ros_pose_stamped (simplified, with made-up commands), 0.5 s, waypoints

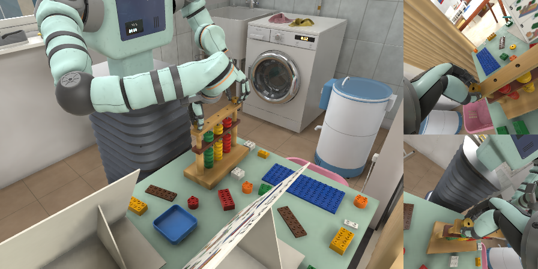R 401 -108 933, 0 0 -100, -89 46 0, 18, tips 13 23 105, 20 53 105, 5 55 106. L 396 83 934, 0 0 -100, -98 -22 0, 18, tips 14 -23 105, 20 -53 105, 6 -54 105. Base. Camera 832 -580 1320, -55 63 -55, 76 65 -3
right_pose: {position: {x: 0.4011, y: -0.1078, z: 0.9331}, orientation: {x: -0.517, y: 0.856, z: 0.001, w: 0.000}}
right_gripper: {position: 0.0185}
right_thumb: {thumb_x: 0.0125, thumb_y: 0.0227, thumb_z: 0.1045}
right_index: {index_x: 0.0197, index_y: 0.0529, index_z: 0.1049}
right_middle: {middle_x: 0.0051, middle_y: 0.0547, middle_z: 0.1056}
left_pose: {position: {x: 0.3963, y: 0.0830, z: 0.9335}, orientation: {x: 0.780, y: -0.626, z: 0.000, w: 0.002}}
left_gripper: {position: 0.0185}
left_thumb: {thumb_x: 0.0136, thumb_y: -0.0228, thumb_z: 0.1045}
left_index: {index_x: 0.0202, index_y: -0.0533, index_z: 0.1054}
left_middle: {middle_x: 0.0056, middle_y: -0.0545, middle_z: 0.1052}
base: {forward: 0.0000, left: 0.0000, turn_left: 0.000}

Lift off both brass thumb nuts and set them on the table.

right_pose: {position: {x: 0.4011, y: -0.1074, z: 0.9426}, orientation: {x: -0.583, y: 0.812, z: -0.001, w: 0.001}}
right_gripper: {position: 0.0037}
right_thumb: {thumb_x: 0.0115, thumb_y: 0.0340, thumb_z: 0.1014}
right_index: {index_x: 0.0197, index_y: 0.0499, index_z: 0.1038}
right_middle: {middle_x: 0.0051, middle_y: 0.0478, middle_z: 0.1036}
left_pose: {position: {x: 0.3962, y: 0.0822, z: 0.9424}, orientation: {x: 0.826, y: -0.563, z: 0.000, w: 0.001}}
left_gripper: {position: 0.0036}
left_thumb: {thumb_x: 0.0155, thumb_y: -0.0398, thumb_z: 0.0994}
left_index: {index_x: 0.0183, index_y: -0.0429, index_z: 0.1018}
left_middle: {middle_x: 0.0055, middle_y: -0.0483, middle_z: 0.1036}
base: {forward: 0.0001, left: 0.0001, turn_left: 0.000}
